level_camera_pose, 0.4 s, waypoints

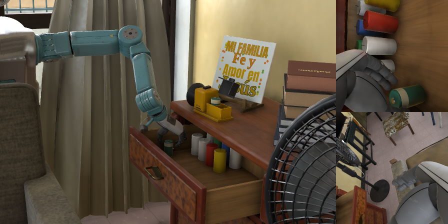R -526 257 1435, 90 35 26, 10 42 -90, 96, tips 15 -12 123, 21 106 124, 4 106 125. L 21 664 1726, -13 84 53, -99 -14 -1, 45, tips 15 -17 124, 21 -77 125, 4 -77 126. Camera 721, 1 30 95, 100 -2 0
R369564609590535526510542410096t500500500i500500500m500500500 L505666682487584553401486499045t500500500i500500500m500500500

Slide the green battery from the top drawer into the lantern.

L505667682487584553401486499029t500492500i500508500m500510500
